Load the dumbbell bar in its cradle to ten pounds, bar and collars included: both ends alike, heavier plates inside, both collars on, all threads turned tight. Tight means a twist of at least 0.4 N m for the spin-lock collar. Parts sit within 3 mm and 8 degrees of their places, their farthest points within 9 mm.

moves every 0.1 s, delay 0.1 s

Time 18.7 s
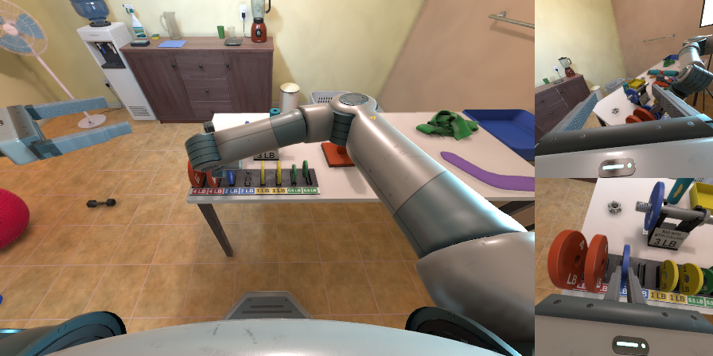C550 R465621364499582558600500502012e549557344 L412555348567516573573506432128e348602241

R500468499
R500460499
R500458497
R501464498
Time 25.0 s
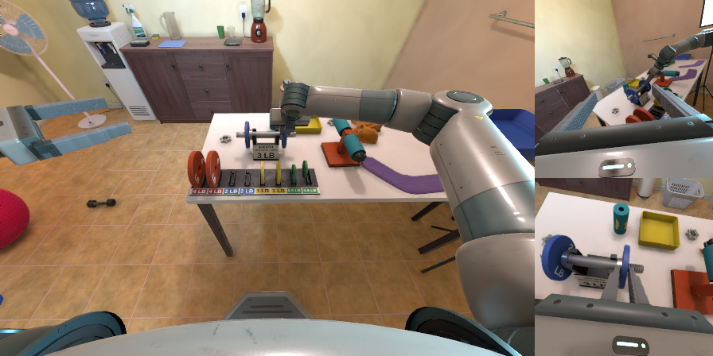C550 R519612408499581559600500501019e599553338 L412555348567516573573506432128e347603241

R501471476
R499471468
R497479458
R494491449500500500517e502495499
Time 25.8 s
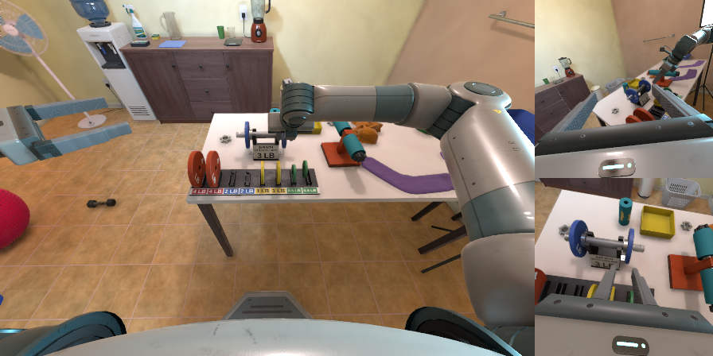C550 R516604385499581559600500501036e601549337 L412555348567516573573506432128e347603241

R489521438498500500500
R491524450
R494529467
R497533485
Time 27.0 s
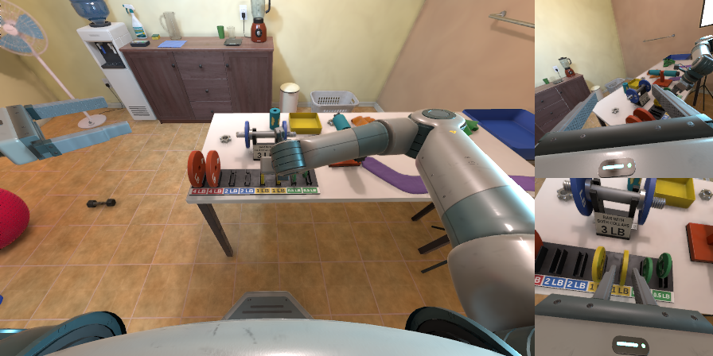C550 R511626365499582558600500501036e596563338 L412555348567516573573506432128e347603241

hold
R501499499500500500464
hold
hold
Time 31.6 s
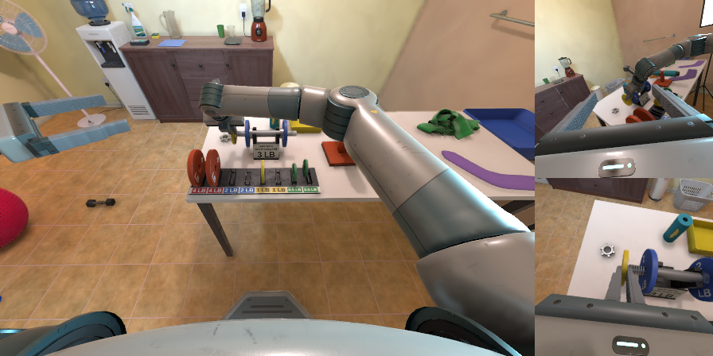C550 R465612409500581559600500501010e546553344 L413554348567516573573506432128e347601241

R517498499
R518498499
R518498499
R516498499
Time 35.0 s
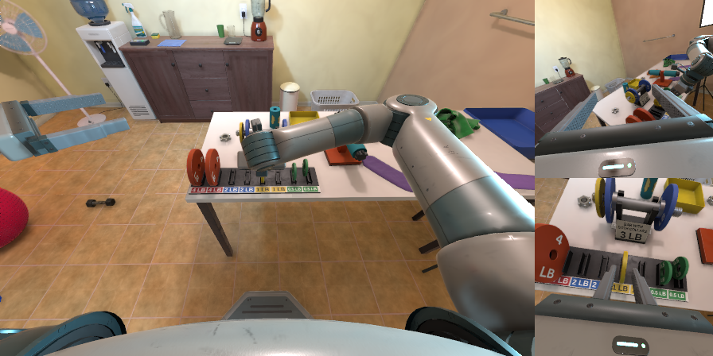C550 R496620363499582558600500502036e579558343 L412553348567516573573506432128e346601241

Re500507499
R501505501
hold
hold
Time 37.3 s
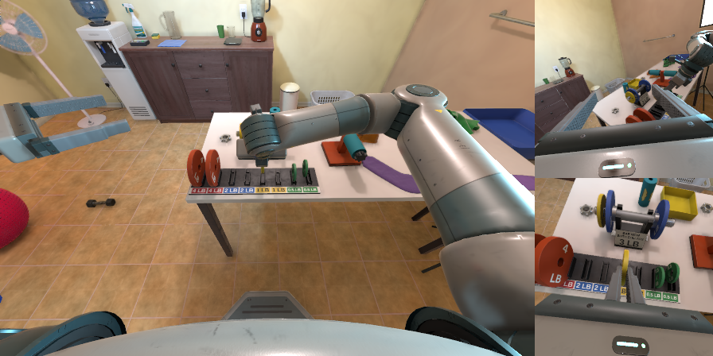C550 R496610365499582557600500502010e580552343 L412554348567516573573506432128e347601241

R502489499
R505481501
R517476507e516482496
R531478514
R546483521
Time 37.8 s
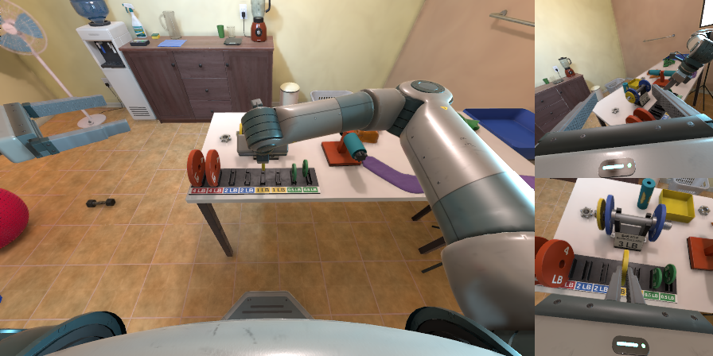C550 R498606366499582557600500502010e582549343 L412554348567516573573506432128e347601241

R556487526
R560492530501501500500
R561496533502501500500e559499476
R559500536
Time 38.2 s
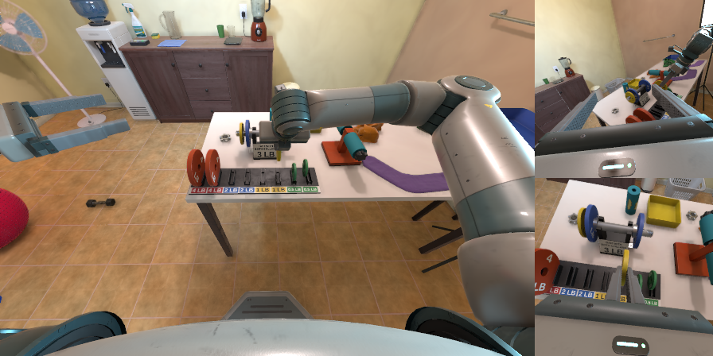C550 R513602373499582557600500502010e599546338 L412553348567516573573506432128e346601241

R557503538
R549507542
R541512546
R529517551502500499500e510510495
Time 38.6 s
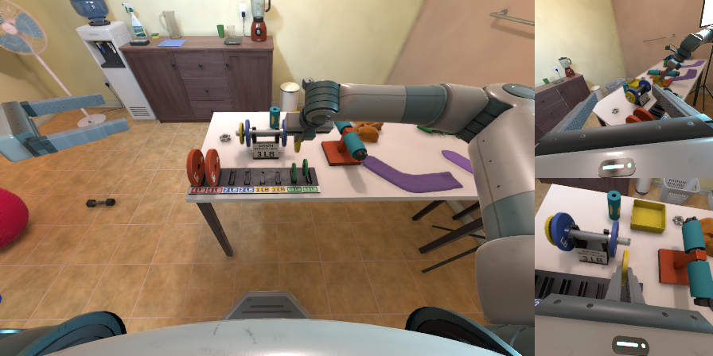C550 R531603386499582558600500501010e615547330 L412553348567516573573506432128e346601241

R518520554
R508518549
R500515540
R494509525
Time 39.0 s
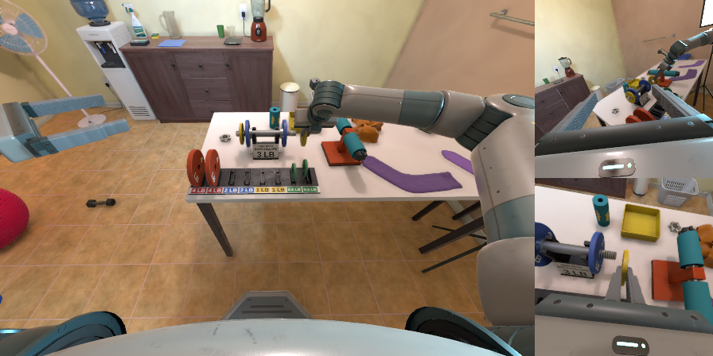C550 R538610403500581558600500501010e616551329 L412554348567516573573506432128e346601241

R490503512
R491500504
R494498500
hold
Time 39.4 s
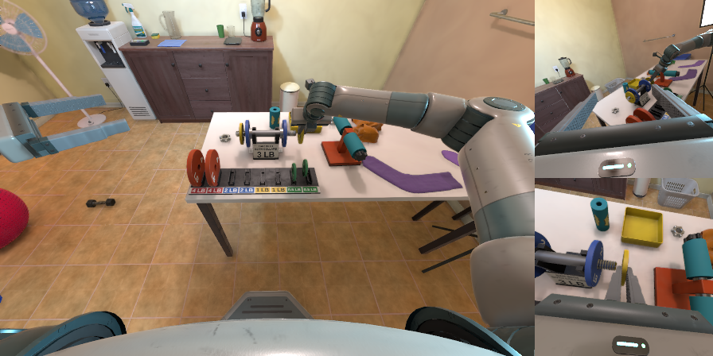C550 R536612409500581559600499501010e612553332 L412554348567516573573506432128e347601241

hold
hold
R497498499501500501500
R493498499
R489498499
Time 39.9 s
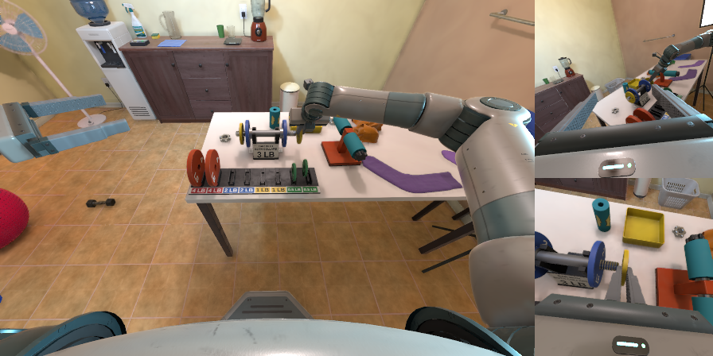C550 R535613409499581559600500501010e611553332 L412554348567516573573506432128e346601241

R487498499
R484498499
R482498499
R483498499
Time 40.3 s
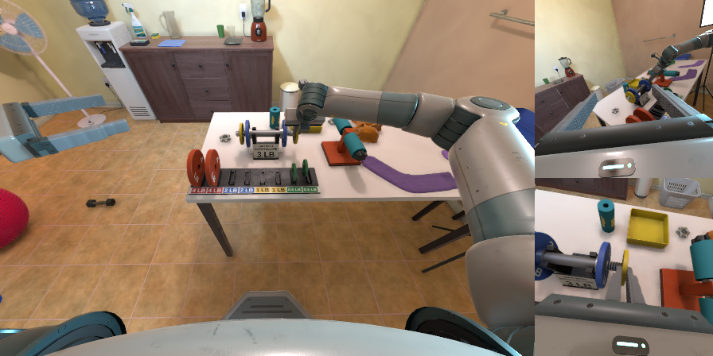C550 R530613410499581559600500501010e608554333 L412554348567516573573506432128e347601241

R486498498
R491498498e491499504
Re496496502
R499497499
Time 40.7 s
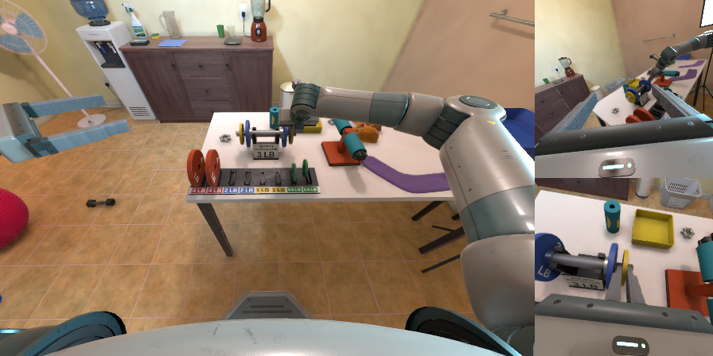C550 R526613409499581559600500501010e605555335 L412554348567516573573506432128e347602241

hold
hold
hold
R501499499500500500510
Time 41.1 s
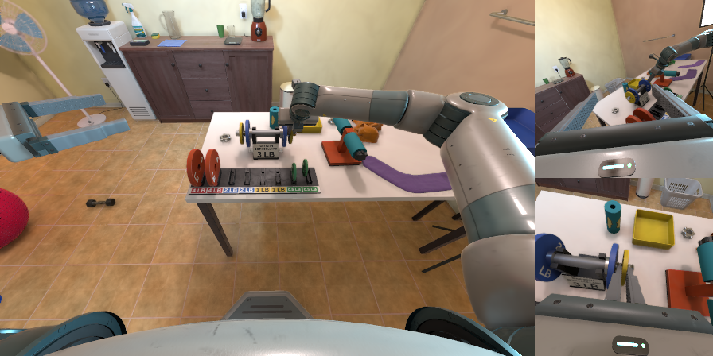C550 R525613410499581559600500501010e604553336 L412553348567516573573506432128e346601241

R501499499500500500508
hold
hold
hold
hold
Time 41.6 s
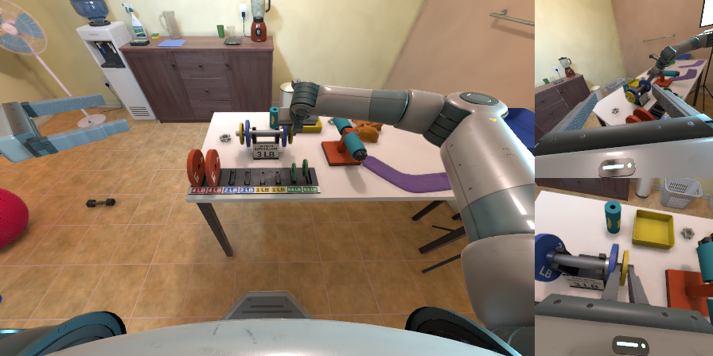C550 R525612410499581559600500501018e604553336 L412553348567516573573506432128e346601241

R501498498
R501491493
R501482486
R502471478
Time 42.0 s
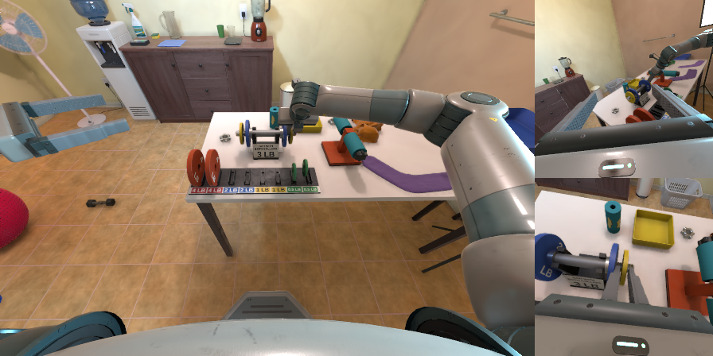C550 R525611409499581559600500501018e604553336 L412554348567516573573506432128e346601241

R503466471
R506470463
R510481457499500500518
R515499450
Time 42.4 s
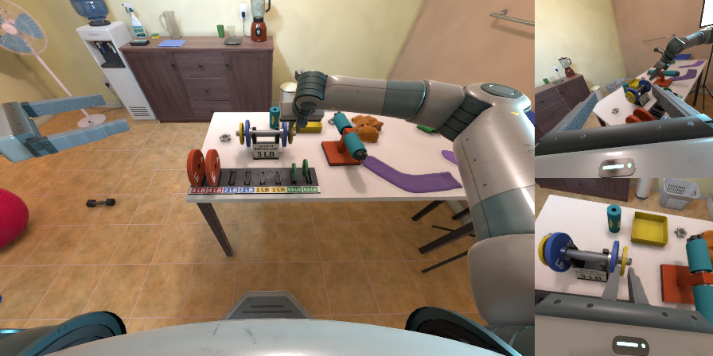C550 R526602400499581559600500501021e607548334 L412553348567516573573506432128e347601241

R521516445e529509485
R524529441e529514483
R525534440499500500500
R523537446498500500500
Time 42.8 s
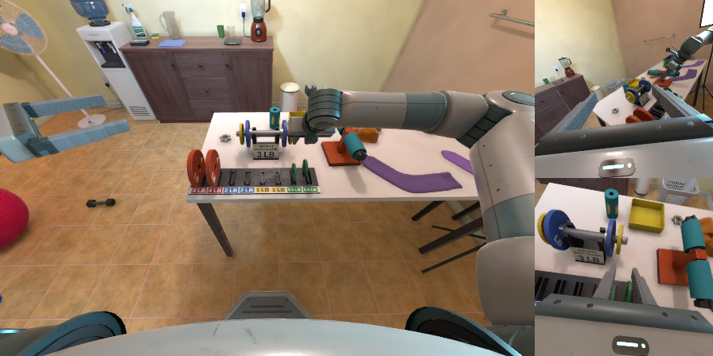C550 R532607383499581559600500501036e616549330 L412554348567516573573506432128e347601241

R520538457
R514538475
R508537492
R504533503e500518498
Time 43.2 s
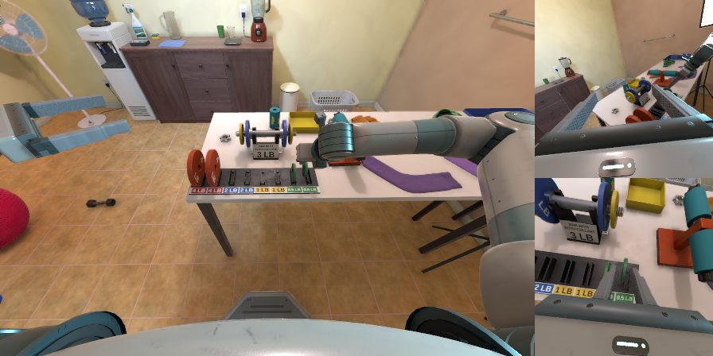C550 R538621370499582558600500501036e623559324 L412554348567516573573506432128e346602241

R502526507
R501516505
R501508502
hold
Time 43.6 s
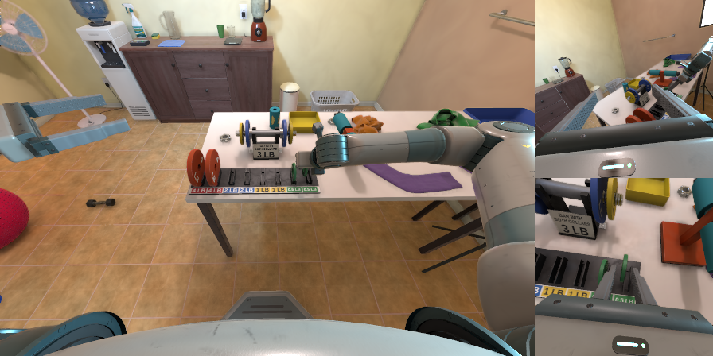C550 R539627372499582557600500501036e623562324 L412554348567516573573506432128e346601241

hold
hold
R501499499500500500464
hold
hold
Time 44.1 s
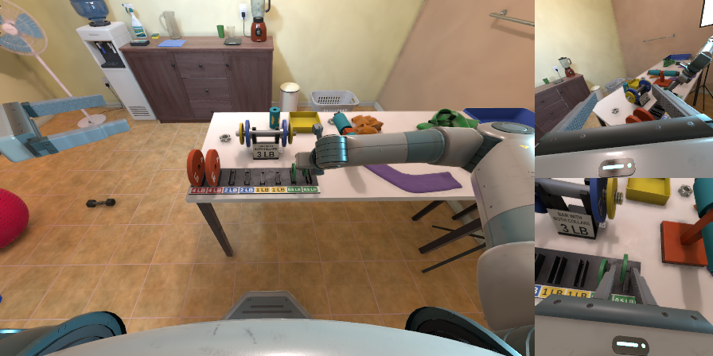C550 R539628372499582557600500501025e623562324 L412554348567516573573506432128e346601241

hold
hold
R501497499
R501490499
R501480499
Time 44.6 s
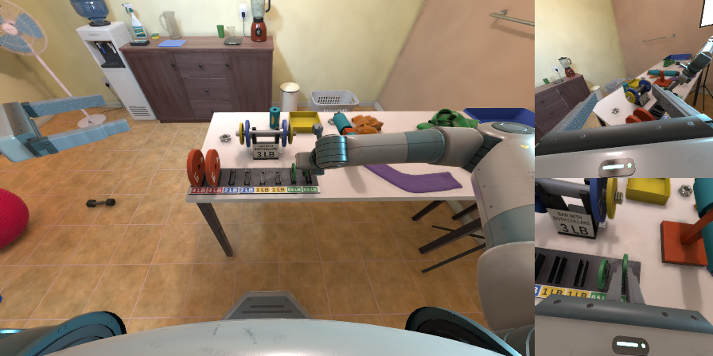C550 R539627372499582557600500501009e623562324 L412554348567516573573506432128e346601241

R500470499
R500464499
R501464499e501479501
R501469499e500481501
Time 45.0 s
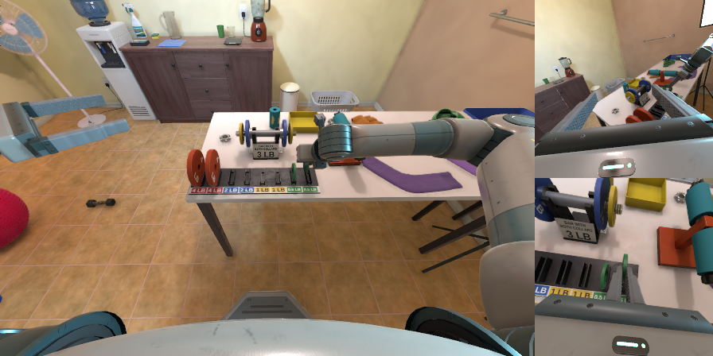C550 R538619372499582557600500501009e623558324 L412554348567516573573506432128e346601241

R501479499e499485501
hold
hold
hold
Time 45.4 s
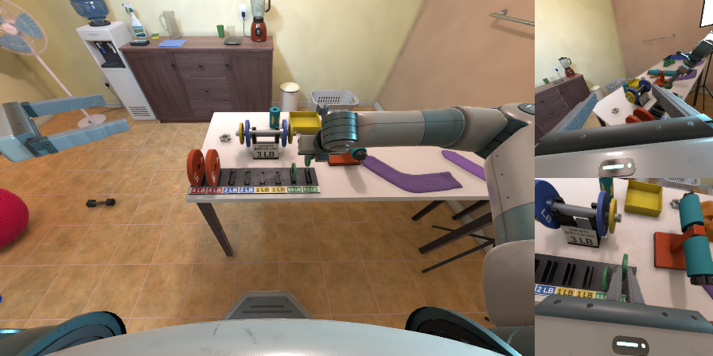C550 R539612372499582557600500501009e623553325 L412553348567516573573506432128e346601241

hold
R501499509 Le503498499
R501499521501500500500
R501499535
R501500545
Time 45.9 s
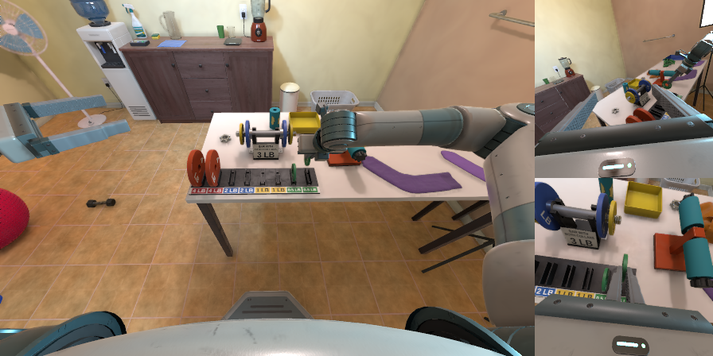C550 R538613375499582557600500501009e623553325 L412554348567516573573506432128e347602241

R501499553e490500507
R500498558502500500500e487500509
R500497561e483500511
R500497559e483500511
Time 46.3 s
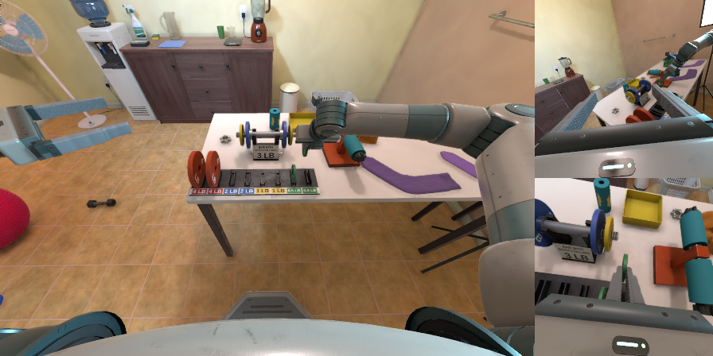C550 R538615391499582557600500501009e620554327 L412555348567516573573506432128e347603241

R497497549502500501500e482501511
R494498536e483501510
R491497521e484501509
R491497510e487501507
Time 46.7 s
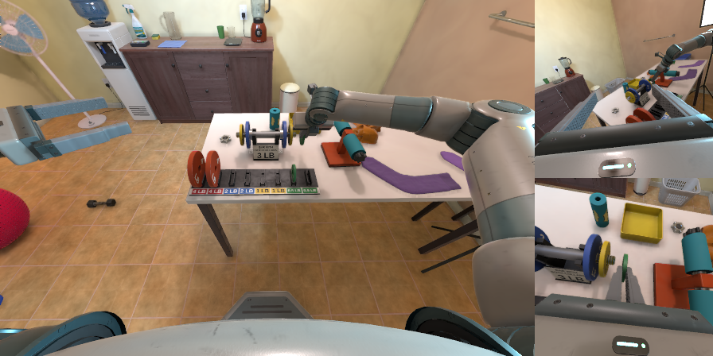C550 R537615407499581558600500501009e614554330 L412555348567516573573506432128e347603240

Re493499504
R497498500
hold
hold
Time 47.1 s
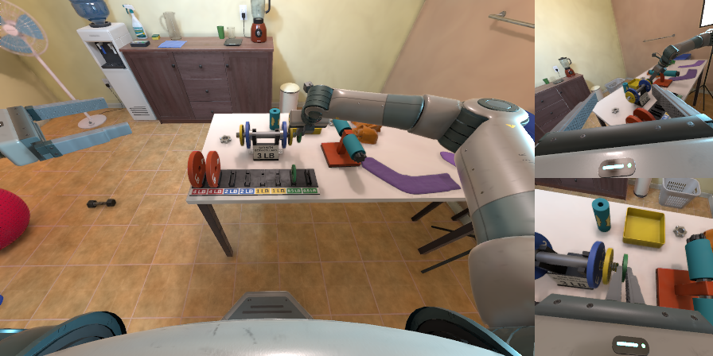C550 R535615410499581559600500501009e611554332 L412555348567516573573506432128e347603240

hold
hold
R496499499
R492500499501500499500
R488500499
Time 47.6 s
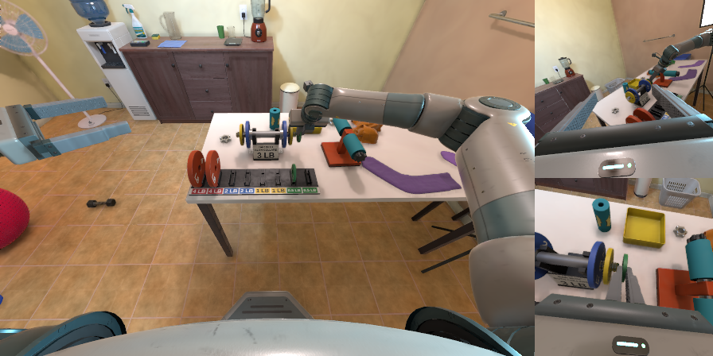C550 R535614410499581559600500501009e611553332 L412555348567516573573506432128e347602241

R486499498
R486499498
R487499498
hold
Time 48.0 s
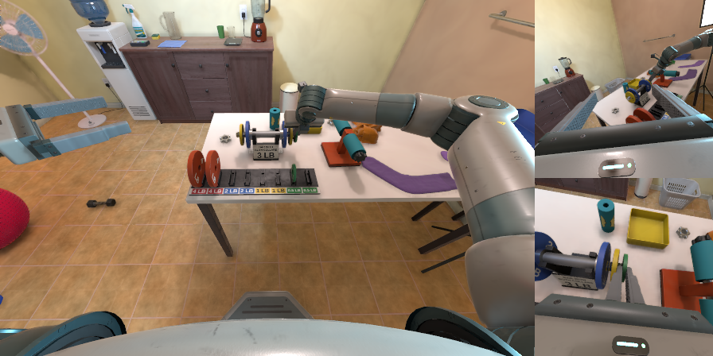C550 R530615410500581559600499501009e607554334 L412555348567516573573506432128e347602241

R495499499
hold
hold
hold
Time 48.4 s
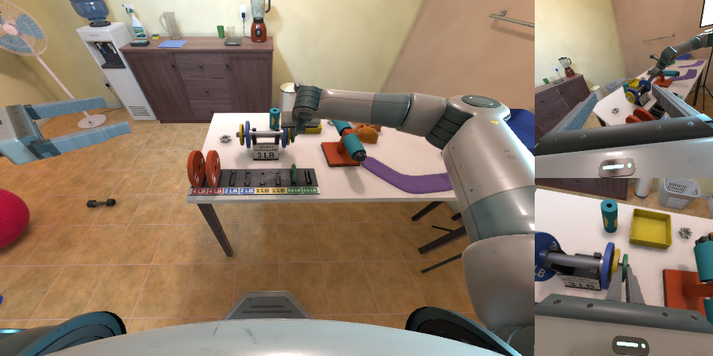C550 R528615410500581559600499501009e606554335 L412555348567516573573506432128e347602241

R500499499500500500510
R500499499500500500508
hold
hold
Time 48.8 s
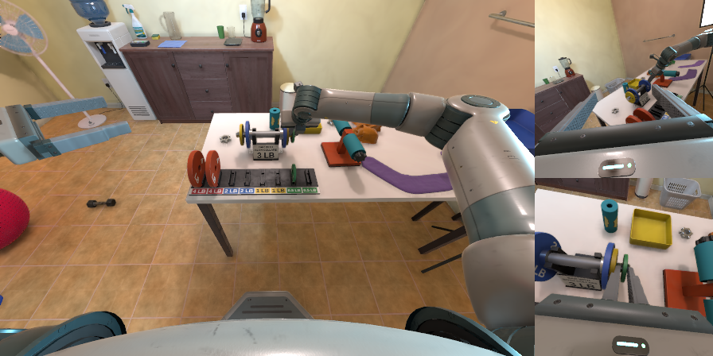C550 R528615410500581559600499501017e605554335 L412555348567516573573506432128e347602241

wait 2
R501495496
R501487490
R501477482
R501470473
R501472464
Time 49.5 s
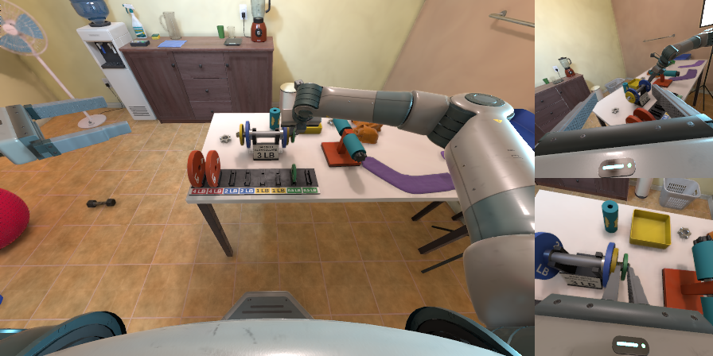C550 R528612408500581559600499501017e606552334 L412555348567516573573506432128e347602241

R501483454e512488494
R500499444499500500519
R500512437
R499521433
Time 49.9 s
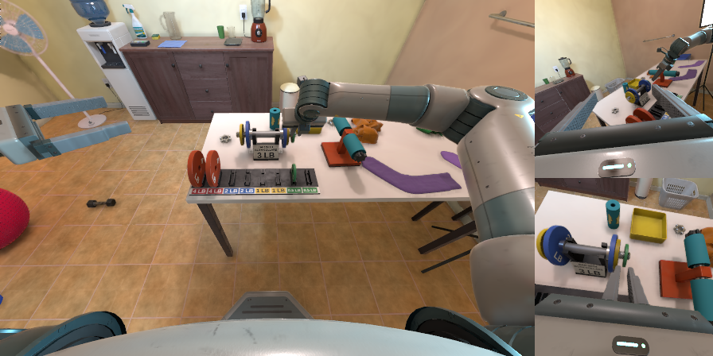C550 R528605395500581559600499501021e610548333 L412555348567516573573506432128e347602241

R500525431498500500500e505517497
R500528435e501518499
R500530444e498520500
R500534461e497524500
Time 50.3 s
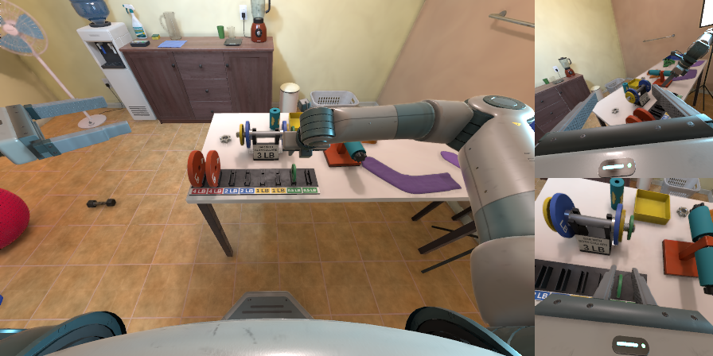C550 R527612374499581558600500501036e612553332 L412555348567516573573506432128e347602241

R500535481e499525499
R500534496e499522499
R500529505
R500521506
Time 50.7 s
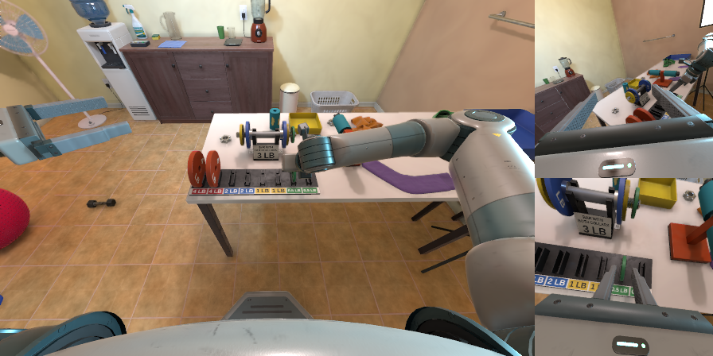C550 R527624365500582558600500501036e612561332 L412555348567516573573506432128e347603241

hold
R501505501
hold
hold
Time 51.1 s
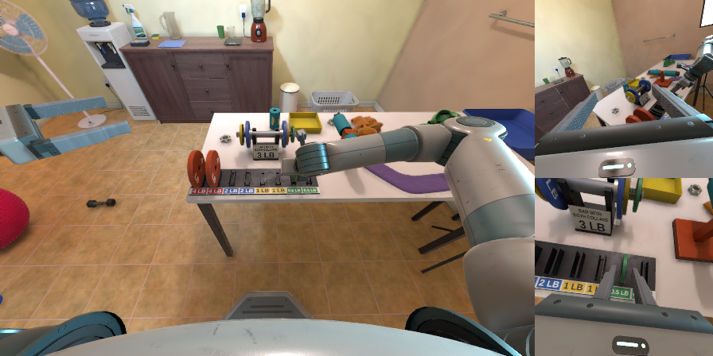C550 R527629367500582558600499501036e611564331 L412555348567516573573506432128e347602241

hold
R501499499500500501464
hold
hold
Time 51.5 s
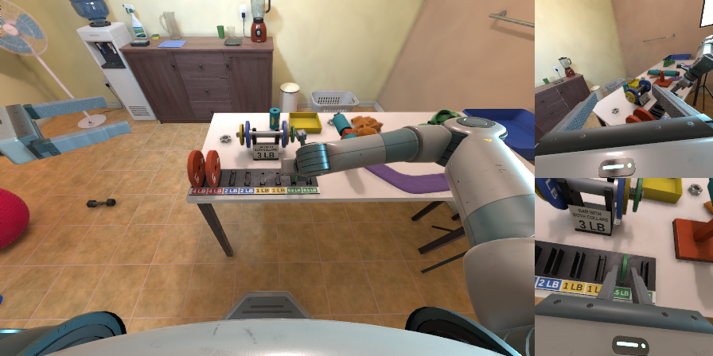C550 R527629367499582558600500501013e611564331 L412555348567516573573506432128e347602241

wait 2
R501498499
R501490499
R501481499
R501469499
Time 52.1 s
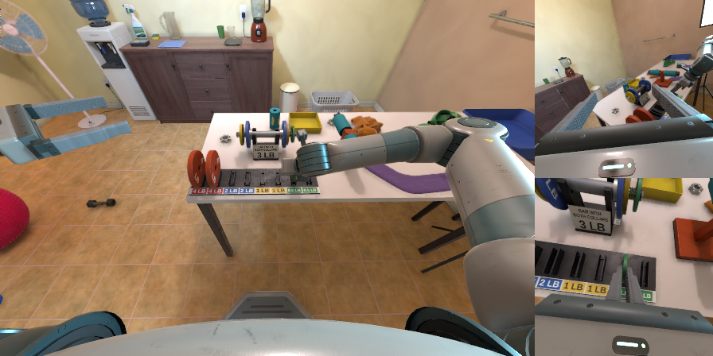C550 R527629367499582557600500501009e612564331 L412555348567516573573506432128e347602241

R501464499
R500464499e500476502
R501470499e501478501
R501479499
